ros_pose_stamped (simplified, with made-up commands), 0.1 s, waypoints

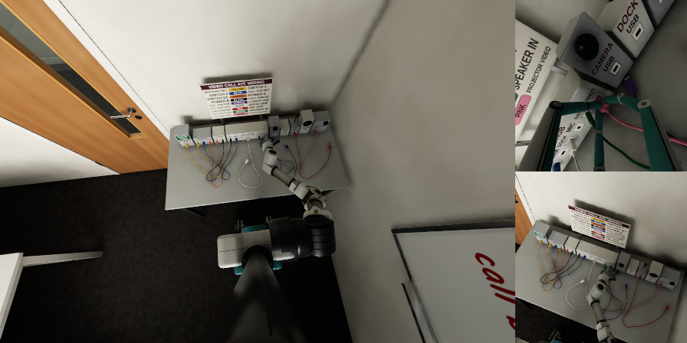R 739 -156 46, 83 -1 -56, -56 -2 -83, 9, tips 0 -4 195, 14 4 199, -14 3 198. Base. Camera 30 -14 1202, 36 -4 -93, -13 -99 0
pose: {position: {x: 0.7388, y: -0.1559, z: 0.0459}, orientation: {x: -0.628, y: 0.620, z: -0.337, w: 0.327}}
gripper: {position: 0.0089}
thumb: {thumb_x: 0.0000, thumb_y: -0.0039, thumb_z: 0.1950}
index: {index_x: 0.0137, index_y: 0.0036, index_z: 0.1988}
middle: {middle_x: -0.0142, middle_y: 0.0030, middle_z: 0.1984}
base: {forward: 0.0000, left: 0.0000, turn_left: 0.000}

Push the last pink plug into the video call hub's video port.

pose: {position: {x: 0.7437, y: -0.1563, z: 0.0466}, orientation: {x: -0.626, y: 0.619, z: -0.338, w: 0.332}}
gripper: {position: 0.0056}
thumb: {thumb_x: 0.0000, thumb_y: 0.0041, thumb_z: 0.1918}
index: {index_x: -0.0118, index_y: -0.0071, index_z: 0.1886}
middle: {middle_x: 0.0103, middle_y: -0.0060, middle_z: 0.1889}
base: {forward: 0.0001, left: 0.0000, turn_left: 0.000}
